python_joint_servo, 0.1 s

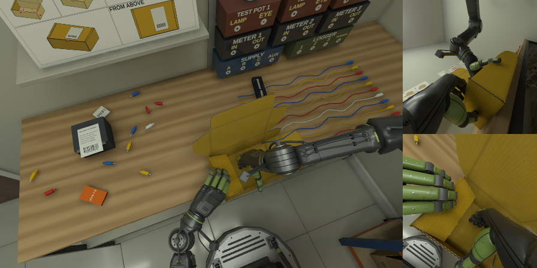R joints 83 27 -106 105 63 -66 81, 420 -38 832, -35 4 -94, 93 12 -34, 91, tips 13 -13 122, 20 93 126, 3 92 124, -12 93 121, -28 93 108. L joints -6 19 -14 101 -58 37 54, 443 63 856, 73 -55 -41, -3 58 -82, 40, tips 13 -18 124, 20 -71 125, 4 -74 125, -12 -69 122, -28 -71 110. Torso joints 417. Base. Camera 309 168 1539, 41 -13 -90, -34 -94 -1
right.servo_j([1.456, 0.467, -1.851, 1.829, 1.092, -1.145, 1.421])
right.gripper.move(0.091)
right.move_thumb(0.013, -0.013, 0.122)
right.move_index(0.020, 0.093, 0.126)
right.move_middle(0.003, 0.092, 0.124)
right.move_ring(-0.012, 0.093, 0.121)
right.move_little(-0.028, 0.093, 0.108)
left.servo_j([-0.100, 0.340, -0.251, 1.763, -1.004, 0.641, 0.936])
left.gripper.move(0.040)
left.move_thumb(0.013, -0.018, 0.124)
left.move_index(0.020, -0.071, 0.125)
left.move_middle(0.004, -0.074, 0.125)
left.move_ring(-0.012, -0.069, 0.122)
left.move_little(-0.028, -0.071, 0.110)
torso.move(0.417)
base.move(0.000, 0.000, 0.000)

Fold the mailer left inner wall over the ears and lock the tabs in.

right.servo_j([1.436, 0.456, -1.859, 1.796, 1.121, -1.133, 1.393])
right.gripper.move(0.076)
right.move_thumb(0.015, -0.004, 0.124)
right.move_index(0.021, 0.096, 0.125)
right.move_middle(0.004, 0.098, 0.125)
right.move_ring(-0.013, 0.092, 0.121)
right.move_little(-0.028, 0.094, 0.108)
left.servo_j([-0.083, 0.349, -0.263, 1.733, -1.000, 0.655, 0.945])
left.gripper.move(0.029)
left.move_thumb(0.016, -0.022, 0.124)
left.move_index(0.020, -0.064, 0.124)
left.move_middle(0.004, -0.070, 0.125)
left.move_ring(-0.012, -0.066, 0.122)
left.move_little(-0.028, -0.068, 0.110)
